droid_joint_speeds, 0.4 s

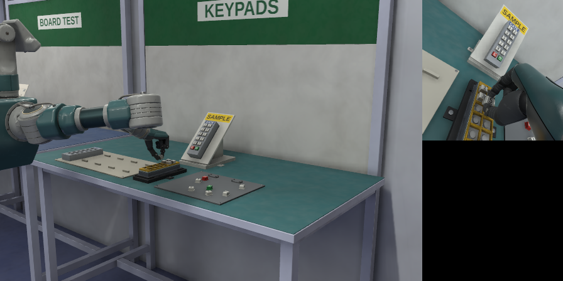R joints 111 64 -119 129 34 -62 88, 539 -189 900, 30 0 -95, 95 -6 30, 3, tips 15 33 124, 16 58 125, 6 45 63, -10 42 56, -22 42 51. Torso joints 579. Base. Camera -648 -1428 1300, 76 63 -20, 64 -77 0

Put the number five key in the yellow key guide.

[-0.04, -0.01, 0.00, 0.01, -0.06, 0.00, 0.03, 1.00, 0.002, 0.000, 0.001, 0.000, 0.000, 0.000, 0.000, 0.000, 0.000, -0.001, 0.003, 0.000, 0.000, 0.000, 0.000, 0.000, 0.000, 0.000, 0.000]
